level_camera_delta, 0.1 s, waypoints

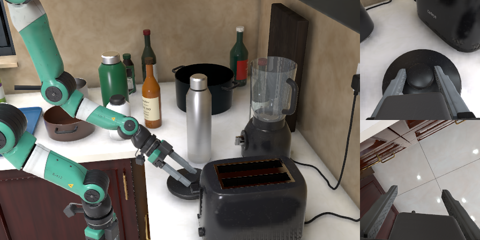R -214 812 726, 0 100 0, -41 0 -91, 80. L 7 751 997, 76 59 -26, -33 0 -95, 51. Base. Camera 799, -1 48 88, 100 3 0

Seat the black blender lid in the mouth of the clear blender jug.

R500499500 L515450507500501500490 B500500500
